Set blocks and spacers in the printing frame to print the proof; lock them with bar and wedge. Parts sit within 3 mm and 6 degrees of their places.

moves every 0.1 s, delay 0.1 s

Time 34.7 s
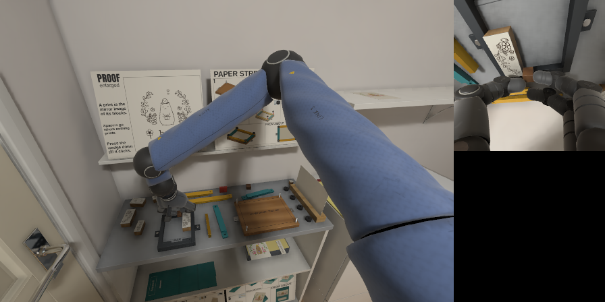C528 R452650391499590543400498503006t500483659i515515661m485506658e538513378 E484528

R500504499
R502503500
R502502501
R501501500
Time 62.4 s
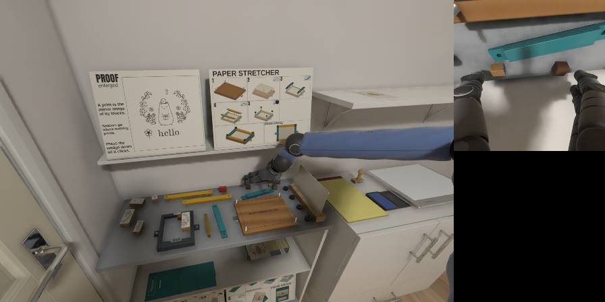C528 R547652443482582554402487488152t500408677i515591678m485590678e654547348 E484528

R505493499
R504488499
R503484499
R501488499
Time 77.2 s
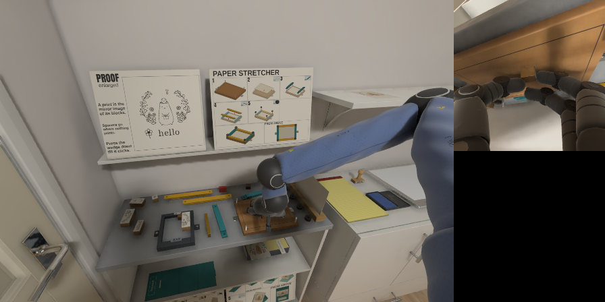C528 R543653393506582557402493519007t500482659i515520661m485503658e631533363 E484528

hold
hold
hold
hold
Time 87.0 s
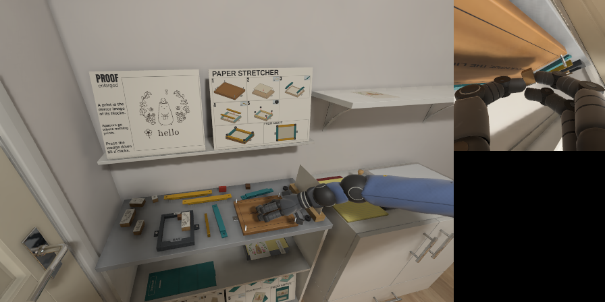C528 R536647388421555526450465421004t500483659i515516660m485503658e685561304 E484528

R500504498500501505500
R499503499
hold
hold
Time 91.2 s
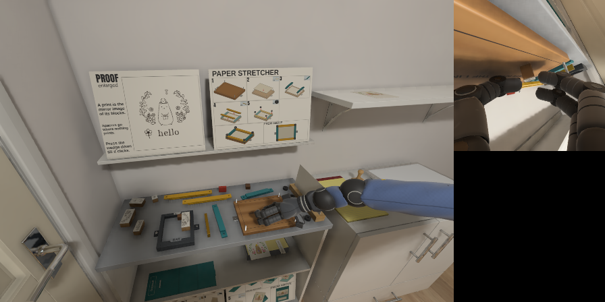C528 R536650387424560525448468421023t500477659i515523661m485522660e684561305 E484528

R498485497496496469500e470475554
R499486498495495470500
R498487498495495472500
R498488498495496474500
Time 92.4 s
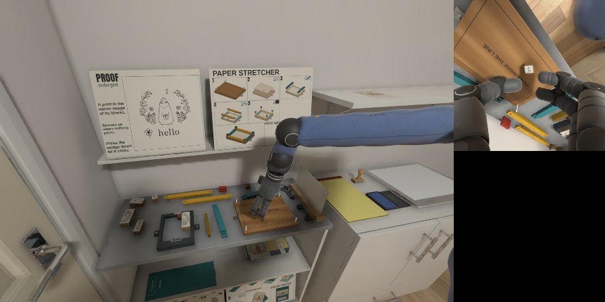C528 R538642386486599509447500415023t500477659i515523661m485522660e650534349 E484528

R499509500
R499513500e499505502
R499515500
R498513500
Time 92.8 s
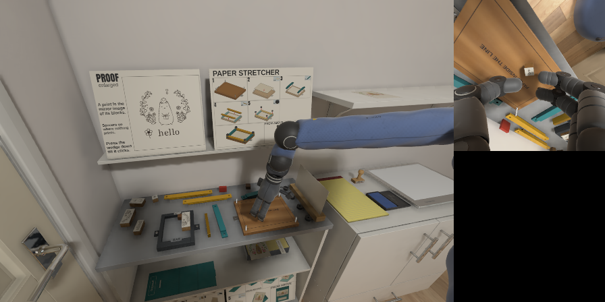C528 R538646386487599508447500415023t500477659i515523661m485522660e649536350 E484528

R499510499
R499506499
R499504499
R499501499
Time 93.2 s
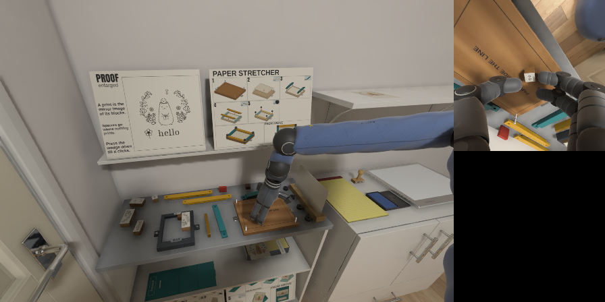C528 R538651386487599509447500415023t500477659i515523661m485522660e649538351 E484528

hold
hold
Rt500505500i500494500m500495500
R499498498
Ri500494500m500495500
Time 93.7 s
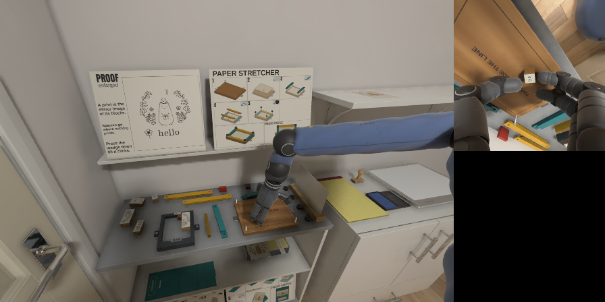C528 R538652386487599509447500415021t500478659i515522661m485521660e649538351 E484528

Rt500503500i500494500m500495500
Rt500503500i500494500m500495500
Rt500503500i500494500m500495500
Rt500499499i500499499m500495500
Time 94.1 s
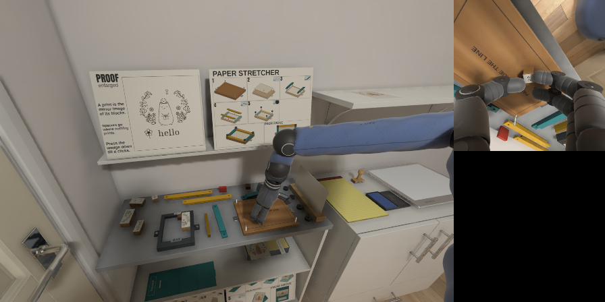C528 R538651386487599509447500415010t500482659i515515661m485515660e649538351 E484528

Rm500495500
Rm500495500
Rt500504499i500497499m500500499
Rt500506498i500495498m500500498
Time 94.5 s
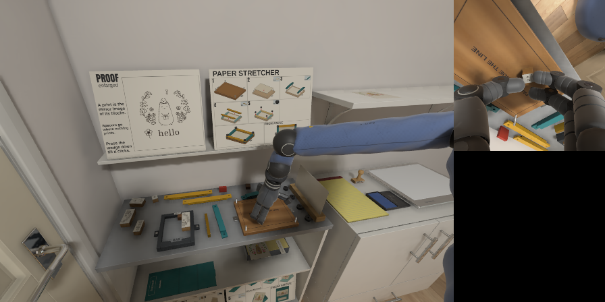C528 R538651386487599509447500415008t500481659i515514660m485509660e649538351 E484528

Rt500507497i500494497m500499498
Ri500493497
Ri500492497
hold
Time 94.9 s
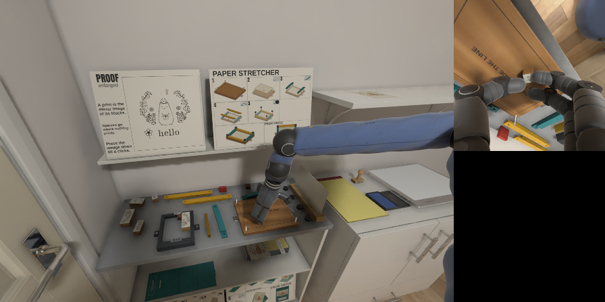C528 R538651386487599509447500415007t500482659i515515661m485508658e649538351 E484528

hold
hold
hold
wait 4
R499497499
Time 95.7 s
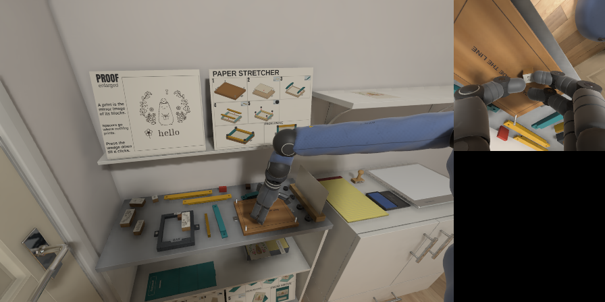C528 R538651386487599509447500415006t500482659i515514661m485507658e649538351 E484528

R500494499
R500489498
R499486498
R496481498500501499500
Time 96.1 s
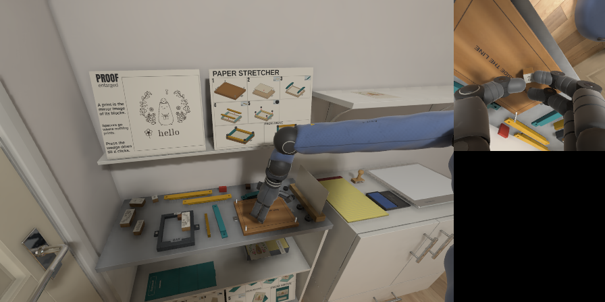C528 R538648386486599509447500415006t500483659i515515662m485507658e649537350 E484528

R490477498499503499500e494487503
R473477499499508500500e478483514
R457481500499513500500e463481525
R446488502499517500500
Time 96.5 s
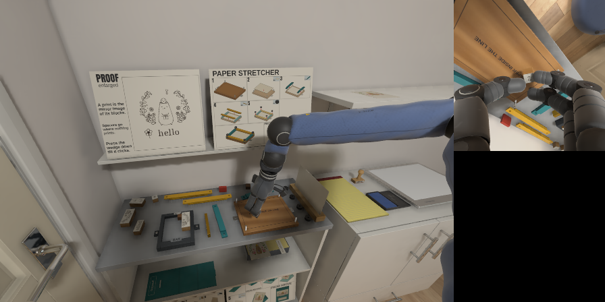C528 R530640386487599509440500420006t500483659i515515662m485507658e644532353 E484528

R443495502499518500500i500491495
R442499501499518500500
R442499501500518500500e442492529
R441499500500518501500e439494526
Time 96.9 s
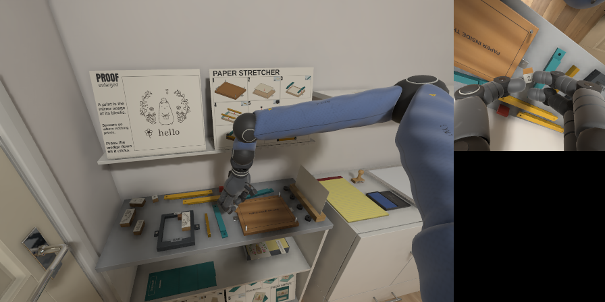C528 R506638387491599510420499439006t500483659i515515662m485507658e621526367 E484528

R441498501500518501500e440497523
R442499501500518501500e440500520
R442500501500518501500e439498516
R442499501501518501500e435484509
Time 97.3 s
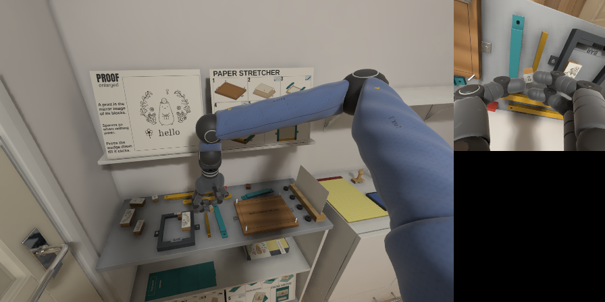C528 R482639388494599512407499463006t500483659i515515662m485507658e593523378 E484528

R442498501501518501500e434483505
R443500501501518501500e438492504
R447504501501517501500e441491500
R459509501501513502500e453495499
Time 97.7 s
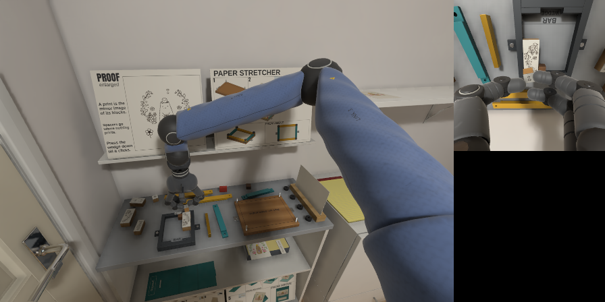C528 R457639389497599513401499490006t500483659i515515662m485507658e564517380 E484528

R471512500501509502500e469505501
R486513501501505501500
R495513500
R499507499
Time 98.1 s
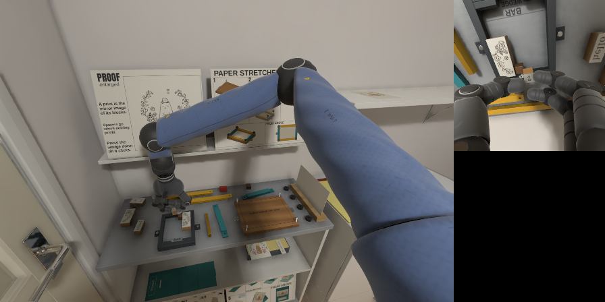C528 R447645389498599515400498502006t500483659i515515662m485507658e548517380 E484528

hold
hold
hold
hold
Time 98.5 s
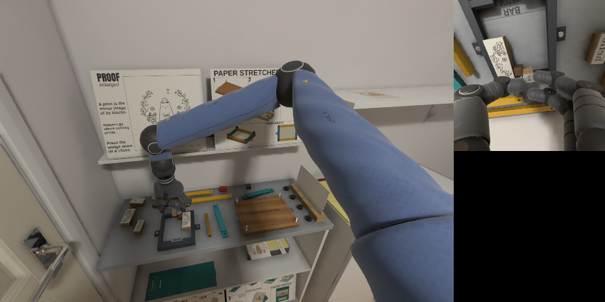C528 R447646389498599515400497502006t500483659i515515662m485507658e548519381 E484528

R500499500499500502500
R500500500498499503500
R501500500497499503500
R500501499497500503500
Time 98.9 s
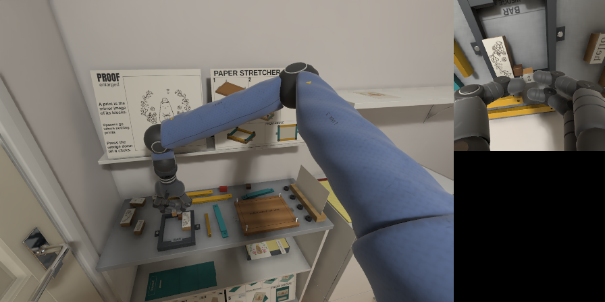C528 R447646389495599513400495501006t500483659i515515662m485507658e550520381 E484528

R499502499
R499504499t500505498i500490494
R499504499
R500504499
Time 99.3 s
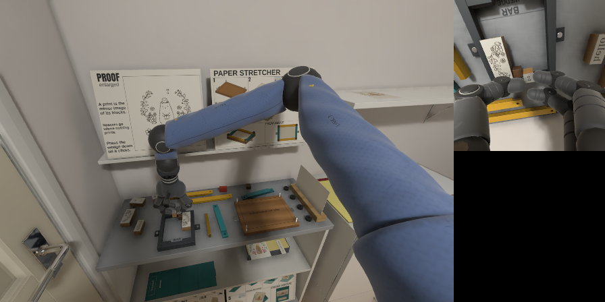C528 R447648389493599511400493502006t500482659i515514661m485507658e553522382 E484528

R500504499
R500504499
R500503500
R501502500
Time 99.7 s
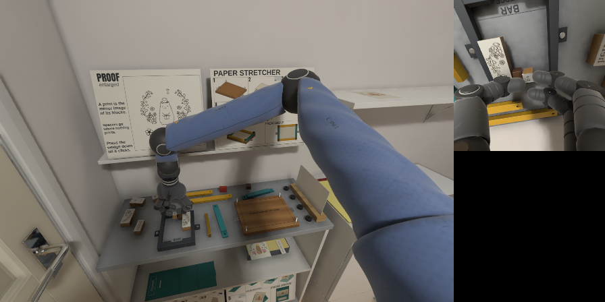C528 R447650390493599511400493502006t500482660i515514661m485507658e553523382 E484528

R502502500
R503502500
R501502500
R500503499
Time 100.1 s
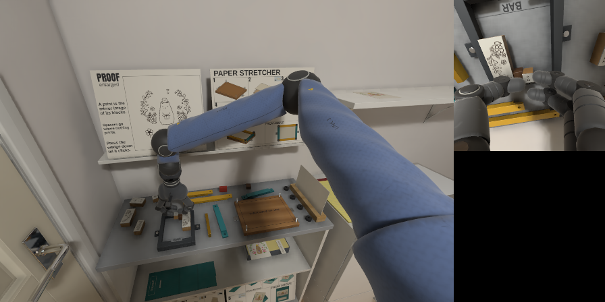C528 R448652390493599511400493502006t500482660i515514661m485507658e554524383 E484528

R499504499
R499504499
hold
R500499499
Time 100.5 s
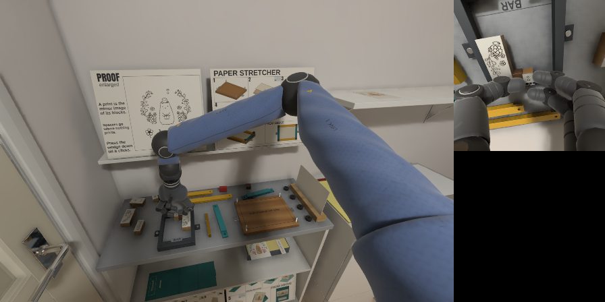C528 R448653390493599511400493502006t500482660i515514661m485507658e553526383 E484528

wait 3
Ri500492496
hold
Rt500504498i500495497
R499498498t500501499i500499499
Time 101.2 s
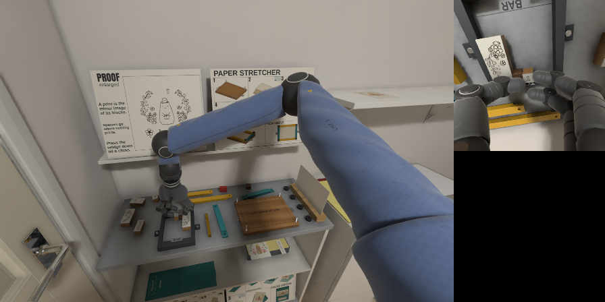C528 R448653390493599511400493502006t500482660i515514661m485507658e554526383 E484528

Rt500499500i500501500m500501500
Rt500497500i500503500m500503500
Rt500496500i500504500m500504500
Rt500495500i500506500m500511501
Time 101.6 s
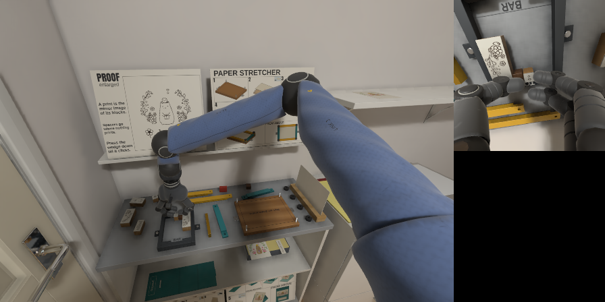C528 R448653390493599511400493502010t500480660i515516661m485509658e554525383 E484528

Rt500497499m500510501
Rm500508501
Rm500504501
hold
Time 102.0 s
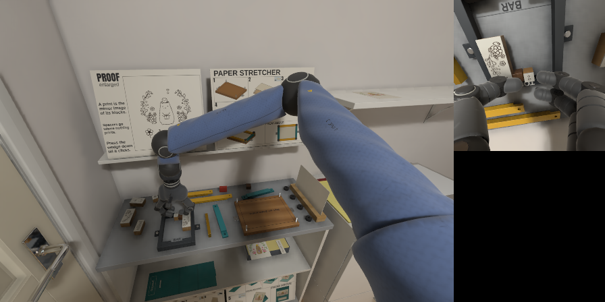C528 R448653390493599511400493502021t500477659i515521661m485519659e554525383 E484528

R500498499i500501499m500502501
R500493499500499500500t500492500i500509499m500510500
R499487499501498500500t500485504i500517505m500518506
R497484500502492499500t500483512i500524518m500524518
R493484501504484497500t500475517i500522516m500522516
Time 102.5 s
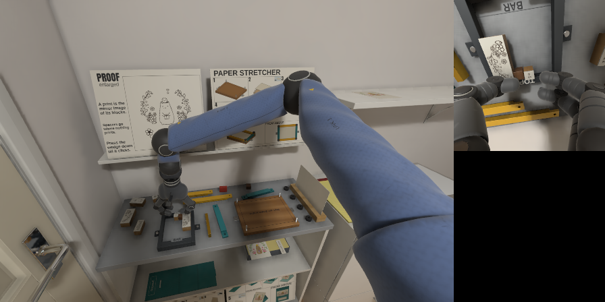C528 R448650390492599511400492500036t500470660i515528661m485528661e554524382 E484528

R490486504506477496500t500474513i500525510m500524510
R489489505507472495500t500473506i500526503m500526503e484483494
R488491505507470494500t500474501i500524501m500524501e481482493
R487492505507469493500t500471500i500526500m500526500e480484493
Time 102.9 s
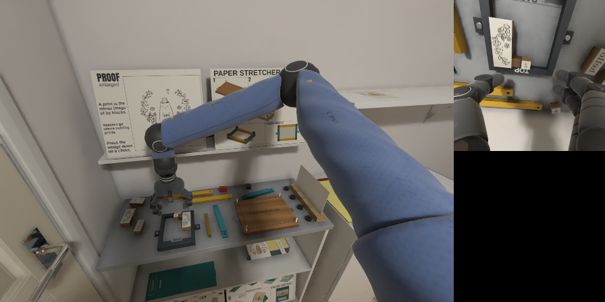C528 R445645392493598516405499468099t500439677i515560678m485560678e550517380 E484528

R488494505507469492500t500478500i500521500m500522500e480486493
R488494505508470492500e481487493
R488495505508470492500t500495499i500506499e480488493
R488495506507470492500m500501500e480489493
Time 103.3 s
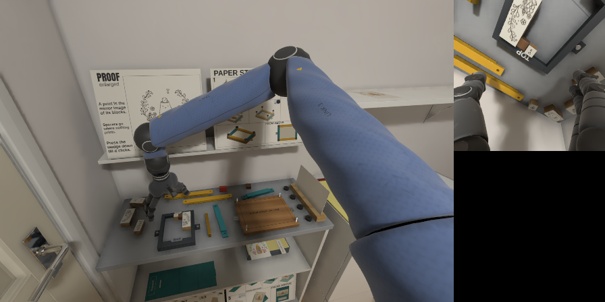C528 R440643395495597523430513430152t500409677i515589678m485590678e541510377 E484528

R488496505507471491500t500500499i500501500e479488492
R488496505507471490500e478489491
R488497505507471489500e478490491
R488497505507471489500e478490490
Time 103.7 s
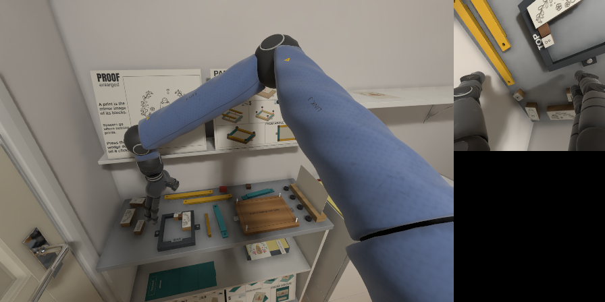C528 R435642398495595531470528409152t500408676i515591678m485591678e532504373 E484528

R488496506507471489500t500500501e477489489
R488497505506471488500e477490489
R489497505506472487500e479496492
R488497505507472487500e486507499
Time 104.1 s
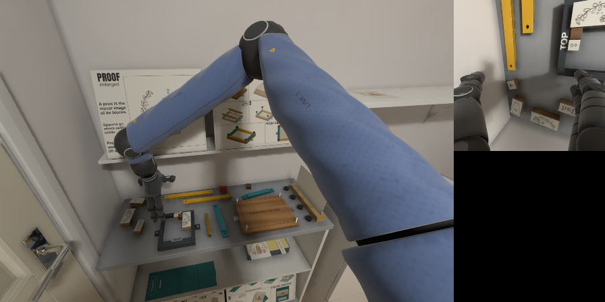C528 R430641401496593537517538409152t500408677i515591678m485591678e522498368 E484528

R488498505507472487500e485506498
R488498506506472486500e482503496
R487497505506473485500e485508499
R488498505507473485500e484507498
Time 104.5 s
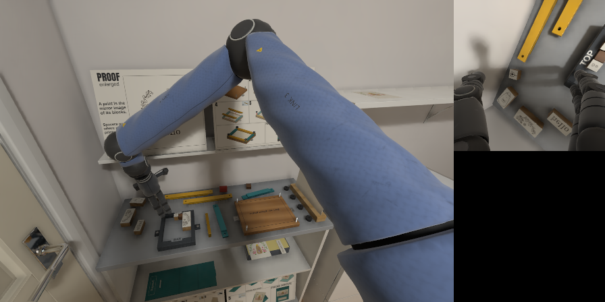C528 R425640404497590544560537429152t500408677i515591678m485591678e515498365 E484528

R488499506507473484500e486510500
R488498505506473484500e485510499
R488501504506474483500e484510498
R488501505506475483500e486513500
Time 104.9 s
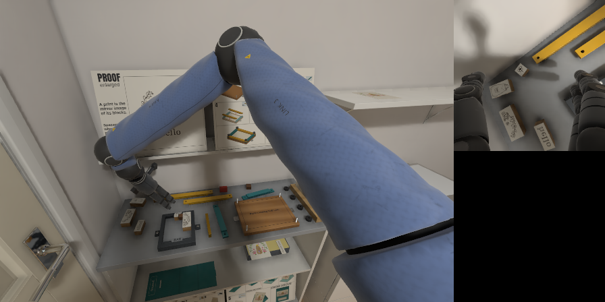C528 R420640407498586551590524463152t500408677i515591678m485591678e509502365 E484528

R490503504505478485500e486512500
R492504503504483488500e488511500
R494505502503489492500e494515504
R497508500502494496500e499519508
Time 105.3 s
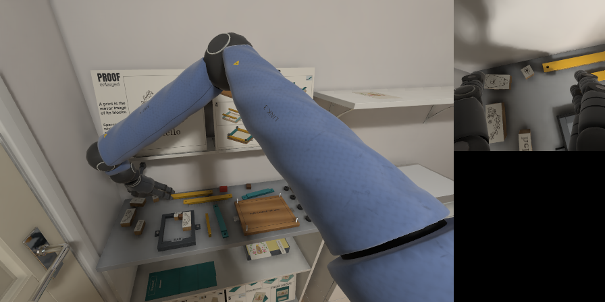C528 R416641410499583556600504496152t500408677i515591678m485591678e504505364 E484528

R499507500e500515507
R499502499501499500500e501508504
Re500503501
hold
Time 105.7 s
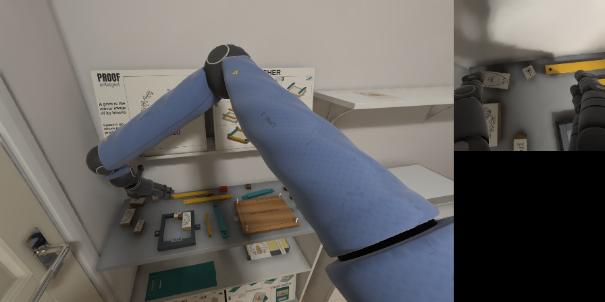C528 R415644410499582557600500502152t500408677i515591678m485591678e504510366 E484528

hold
R498501502
R497504505
R495507507
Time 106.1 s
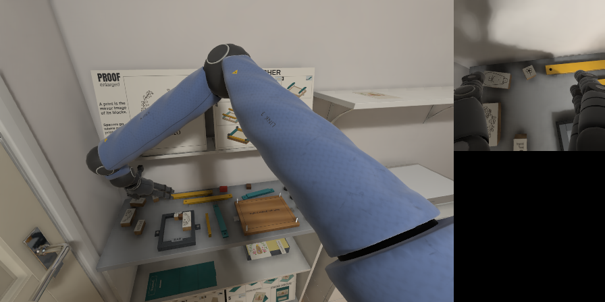C528 R415644411498582558600500502152t500408677i515591678m485591678e503510366 E484528

R494509509
R495508507
R496507505
R498506502500500500500
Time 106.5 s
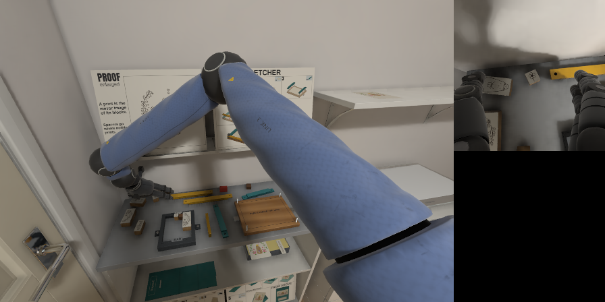C528 R413648414499582557600500502152t500408677i515591678m485591678e502514367 E484528

R499504500
R500502499
R500500499
hold
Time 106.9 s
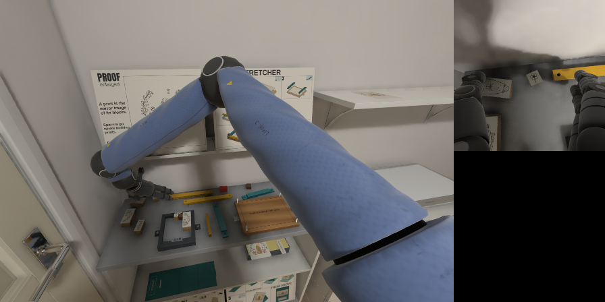C528 R413651415499582557600500502152t500408677i515591678m485591678e501516367 E484528

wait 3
R499499499
R499500499
hold
R500500499
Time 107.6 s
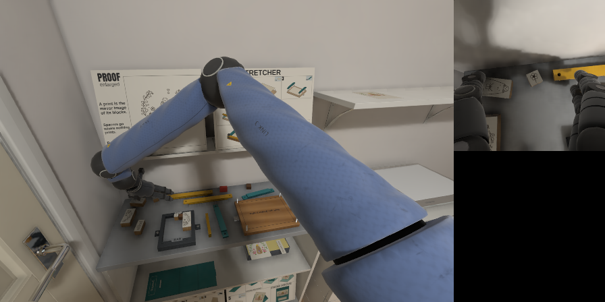C528 R413651415499582557600500502152t500408677i515591678m485591678e501516367 E484528

hold
R500500499
hold
R499500499
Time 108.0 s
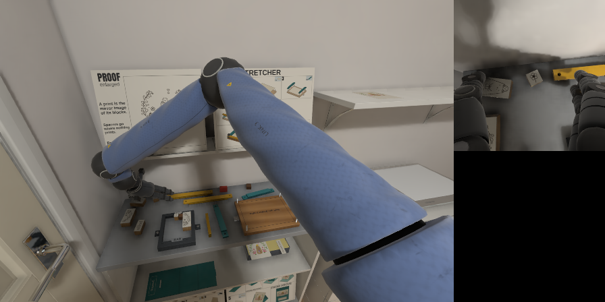C528 R413652415499582557600500502152t500408677i515591678m485591678e501516367 E484528

hold
R500500499
R500500499
hold
R499501499t500500499
hold
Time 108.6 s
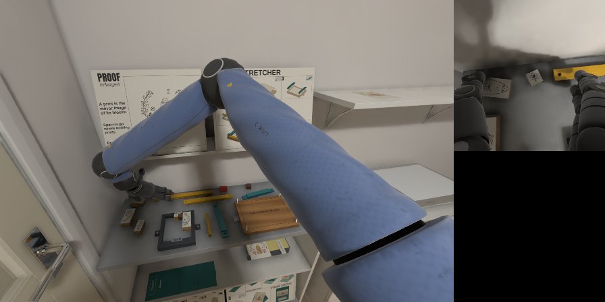C528 R413652415498582557600501502152t500408677i515591678m485591678e501516368 E484528

R500498499
R500498499
hold
Rt500500501
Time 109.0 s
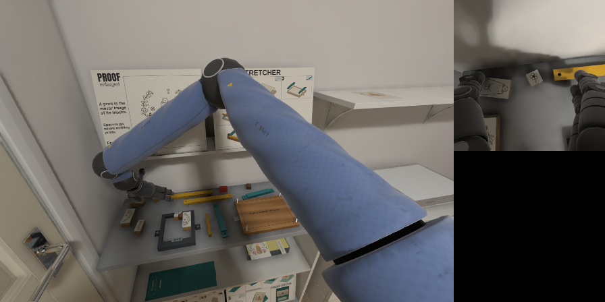C528 R413652415498582557600501502152t500408676i515591678m485591678e501517368 E484528

hold
hold
hold
R499500499t500501500
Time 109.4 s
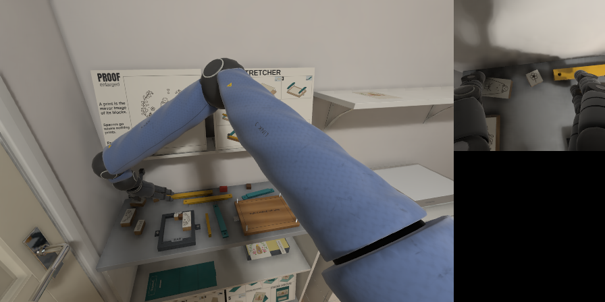C528 R413652415498582557600501502152t500408677i515591678m485591678e501517368 E484528

R500500498
R502500498
R504499497
R505499496
R506499494
